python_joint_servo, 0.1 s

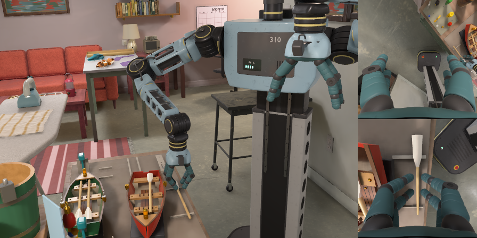R joints 50 59 -92 117 -128 69 111, 334 -217 64, 1 -1 -100, -71 71 -2, 13, tips 19 -14 131, 19 15 131, -19 15 131, -19 -15 131. L joints 126 41 -111 84 -65 97 -51, 509 226 470, 0 0 -100, 0 -100 0, 112, tips 19 66 131, 19 -66 131, -19 -66 131, -19 66 131. Torso joints 699. Base. Camera 1258 401 678, -79 -52 -32, -54 84 -4
right.servo_j([0.867, 1.029, -1.608, 2.039, -2.235, 1.200, 1.936])
right.gripper.move(0.013)
right.move_thumb(0.019, -0.014, 0.131)
right.move_index(0.019, 0.015, 0.131)
right.move_middle(-0.019, 0.015, 0.131)
right.move_ring(-0.019, -0.015, 0.131)
left.servo_j([2.193, 0.721, -1.931, 1.464, -1.126, 1.690, -0.885])
left.gripper.move(0.112)
left.move_thumb(0.019, 0.066, 0.131)
left.move_index(0.019, -0.066, 0.131)
left.move_middle(-0.019, -0.066, 0.131)
left.move_ring(-0.019, 0.066, 0.131)
torso.move(0.699)
base.move(0.000, 0.000, 0.000)

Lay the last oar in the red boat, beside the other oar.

right.servo_j([0.830, 0.991, -1.623, 1.967, -2.269, 1.151, 1.928])
right.move_middle(-0.019, 0.015, 0.132)
